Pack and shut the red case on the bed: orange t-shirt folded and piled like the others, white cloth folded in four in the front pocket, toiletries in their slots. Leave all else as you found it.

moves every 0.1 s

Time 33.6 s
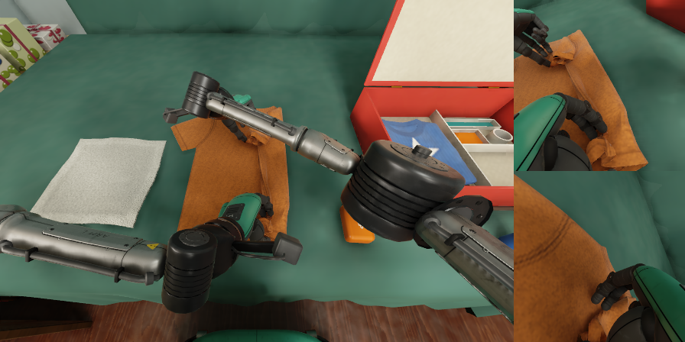C556 R490601353539592499502500600044t515517624i524576625m506577625r490540566l479539559e540552279 L504601284539592499498500400043t514482624i524424625m506424625r490460566l479461559e400547267 E500527

hold
hold
R499493499500500502500e505495503 L498493500500500502500
R498486498500500503500e510489505 L496487500500500504500
R498480497501499505500e513486507 L495482500500500505500
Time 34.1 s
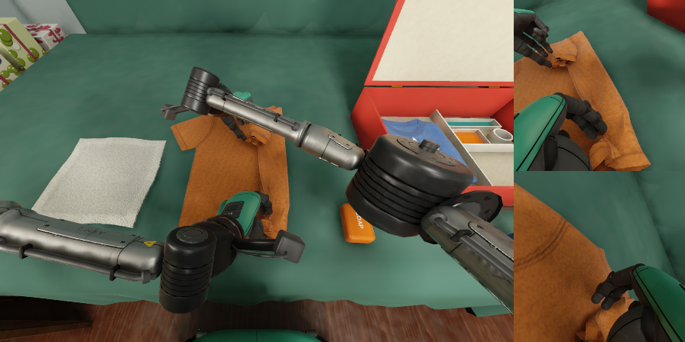C556 R489598353537593499502500600045t515517624i524576625m506577625r490540566l479539559e542550280 L503599284536593499498500400044t514483624i524423625m506423625r490460566l479461559e400546268 E500527

R498479496500500506500e514487506 L494480499500500505500
R498478496500500506500e513489505 L493479500501500506500
R498479496500500505500 L493480500500500506500
R499480497500500505500 L494482501500500505500
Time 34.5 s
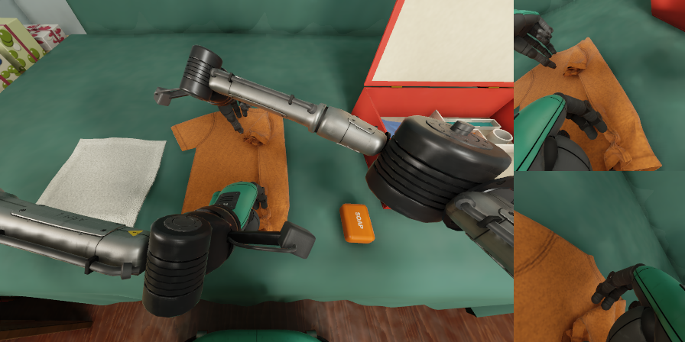C556 R488590352529596500502499600045t515517624i524576625m506577625r490540566l479539559e547545282 L500590284529596500498500400044t514483624i524423625m506423625r490460566l479461559e400541270 E500527

R498483497499500505500 L496485501500500505500
R499490498 L498491501
R500496499500500501500
hold
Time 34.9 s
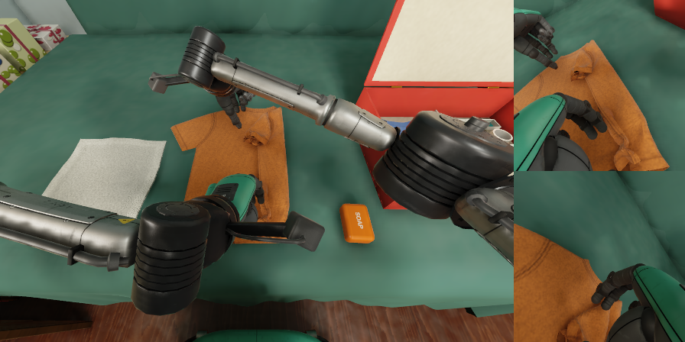C556 R488585351525597500502500600045t515517624i524576625m506577625r490540566l479539559e549544283 L499587285525597500498500400044t514483624i524423625m506423625r490460566l479461559e401538271 E500527

hold
hold
hold
R509497498500500502500t500505500i500495500m500495500 L498501507500500502500t501494500i500504500m500505500
R519495497500500504500 L496502515500500504500
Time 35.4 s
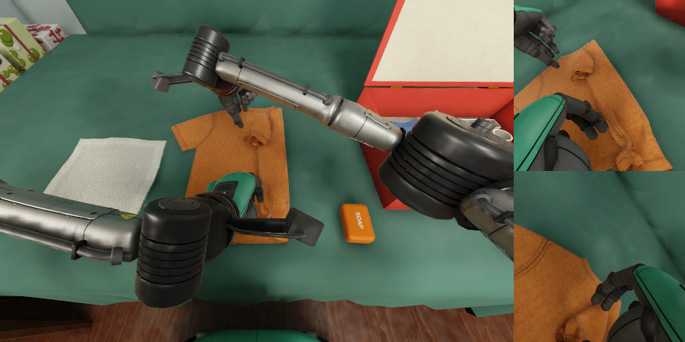C556 R490585350523597500502500600040t515519624i524574625m506574625r490540566l479539559e551545283 L498587287523597500498500400039t515480624i524425625m506426625r490460566l479461559e401538271 E500527

R526494496500500505500t500505500i500495500m500495500 L494502521500500506500i500504500m500505500
R526494494500500506500i500499500m500499500 L493503523500500506500t500499500i500500501m501500500e500492502
R526493491500500506500t501510498i499495499m500496499r500501498l500500498 L490503525500500506500t500495499i500502500m500502499r500500499
R525494489500500506500t500501500i500499500m500499500r500501500l501500500 L488502526501500506500t499500500m500501500r500500501
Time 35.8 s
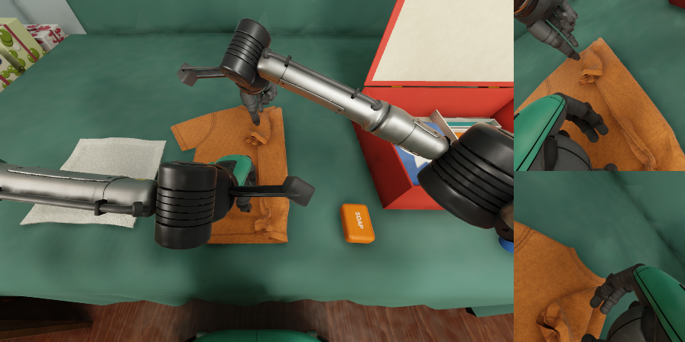C556 R499583348516599500502499600031t515524624i524570625m506571625r490540565l479539559e565548281 L495588295516599499498500400033t515476624i524427626m507428625r490460566l479461559e401535271 E500527

R523496488500500505500t500506499i500496499m500496499r500500499l500500499e531503492 L486501526501500505500t500497500i500503500m500502500r499500500
R520498486499500505500t499496501i500502501m500501501r500500501l500500501 L484501527500500504500t500493498i500505499m500504499r500500498l500500498
R518499482499500504500 L478500528500499504500t500501500i500501500m500500501r500500501l500500501
R517500477500500504500r500500501 L472499529500497505500m500499501r500500501l500500501
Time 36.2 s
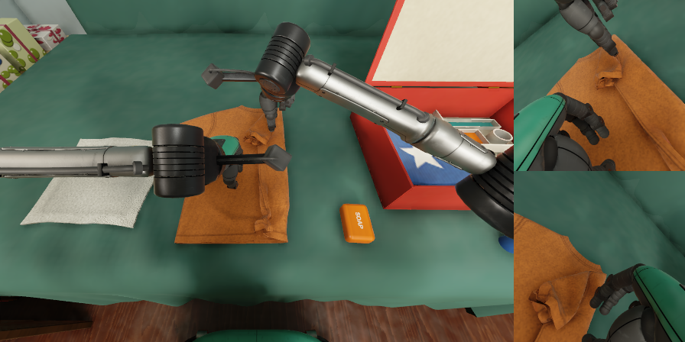C556 R508582342508600500501500600030t515525624i523570626m506570625r490541566l478539559e578550277 L488589307509600500499500400025t515471623i524432625m506431625r490460565l478461558e398534269 E500527

R515501471500500504500 L466499529500495505500e486491490
R514502466499500504500 L462499529500494504500e485491488
R512503462499500503500 L459499529500492503500e486494487
R511503460500500503500 L459499529501491503500t500501500e487496487
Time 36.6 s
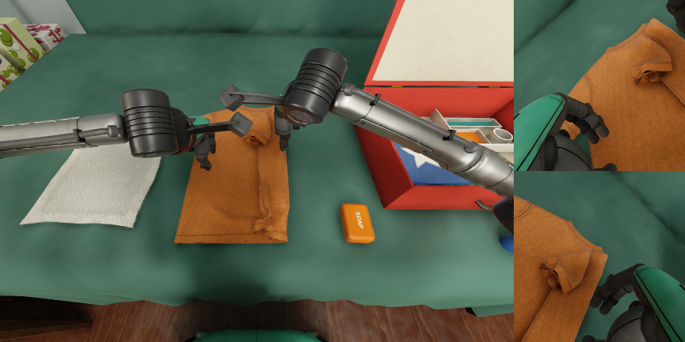C556 R513582328503600500501500600032t515523624i523570626m506571626r490540566l478539559e589553270 L472589319503600500507499400031t515476624i524430625m506430626r490460566l478461560e392531264 E500527

R508504460 L462499528501491503500
R504504461499500501500 L465500527500492502500
R496506463e506505494 L470501526500492501500
R488506464e497506500 L473501526500492500500
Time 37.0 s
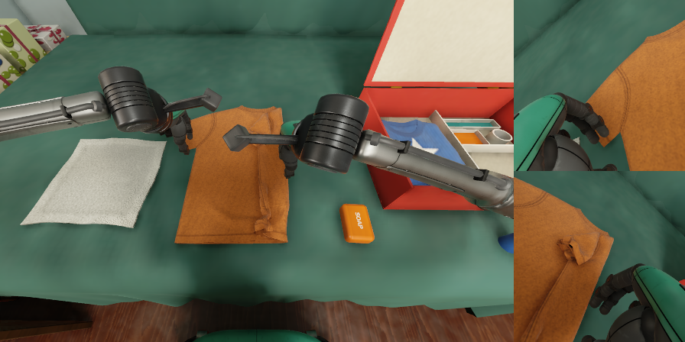C556 R514585310500600501502499600032t515523624i523570626m506571626r490540566l478539559e595555265 L456589333500600500521500402031t515477624i524430625m506430626r490460566l478461560e389530261 E500527

R478506465e485510506 L477501525500492500500
R470507465e475513509 L479501524500493500500
R464508467e466514512 L482502522501493500500
R461508470e461514513 L483503520501493500500
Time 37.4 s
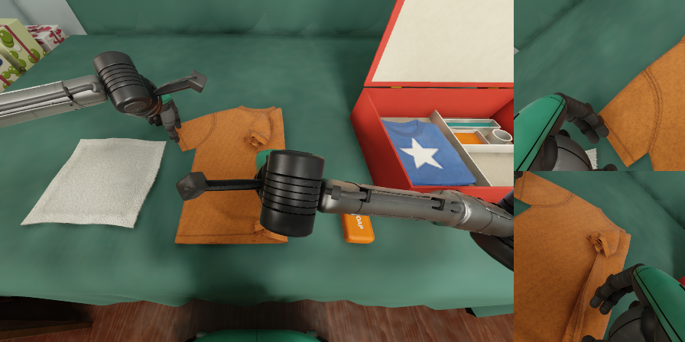C556 R501588296501600500501500600032t515523624i523570626m506571626r490540566l478539559e586560268 L447590343500600500531500405031t515477624i524430625m506430626r490460566l478461560e390530262 E500527

R461508475e459513512 L487504518501493500500
R461508480e459511509 L491504516500494500500
R462508484e461508506 L494503514500495500500
R463507486e462506504 L495504511500495501500
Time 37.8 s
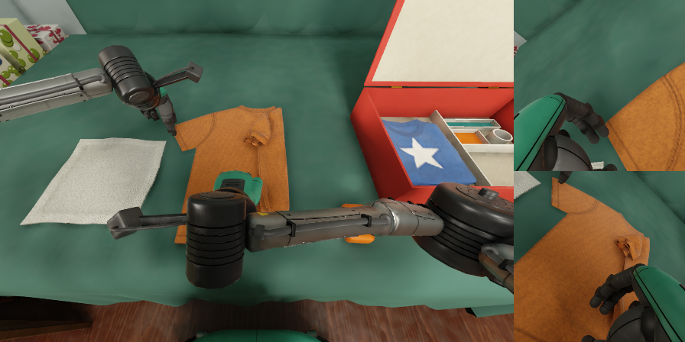C556 R485592288501600500502500600032t515523624i523570626m506571626r490540566l478539559e569565272 L443592349500600500539500408031t515477624i524430625m506430626r490460566l478461560e392531265 E500527

R464507488e463505503 L496505510501496501500
R464507490e464505501 L497506509501496500500
R464506493500500501500e465503500 L498505508500497500500
R465505494e467501499 L498504506500497500500
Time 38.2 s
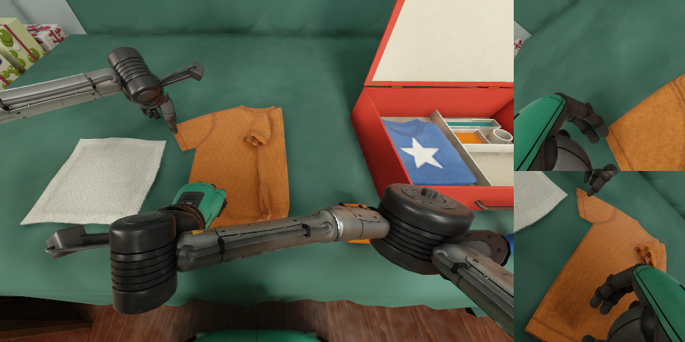C556 R472594284501600500502500600032t515523624i523570626m506571626r490540566l478539559e553566273 L442594352500600500543500410031t515477624i524430625m506430626r490460566l478461560e395532267 E500527

R467506496e469496500 L499504505500497500500
R470505497e474489504 L500504504
R482502499e484489504 L500502502
hold
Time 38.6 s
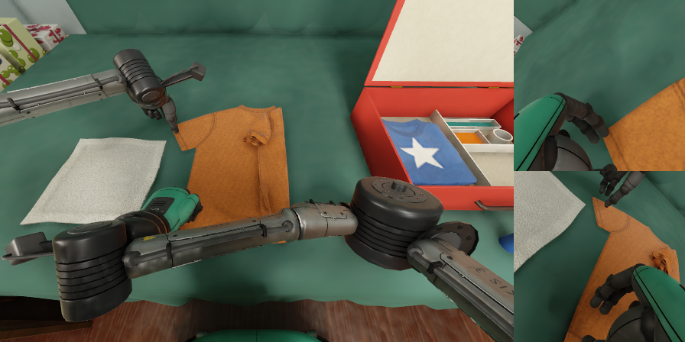C556 R460596283501600500502500600032t515523624i523570626m506571626r490540566l478539559e542563274 L442596354500600500546500411031t515477624i524430625m506430626r490460566l478461560e397533268 E500527

R500500500
hold
L500501500
R500503499e501498502 L500503500
